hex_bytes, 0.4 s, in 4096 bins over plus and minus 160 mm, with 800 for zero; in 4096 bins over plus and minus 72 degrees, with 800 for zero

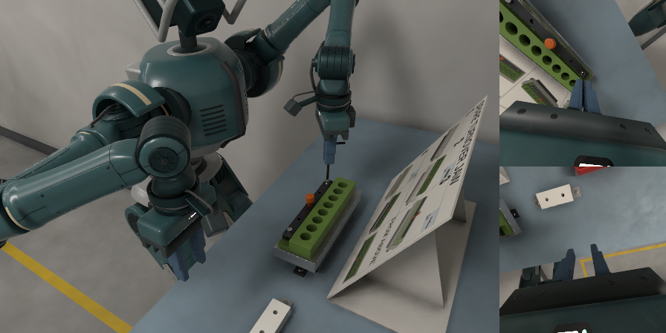R -120 433 395, 0 100 0, -55 0 -84, 30. L 144 439 687, 0 100 2, -1 -2 100, 5. Base. Camera 586, -4 55 83, 100 6 0

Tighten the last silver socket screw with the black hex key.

800800800800800800B9B8018018487FF7FF813FFF800800800
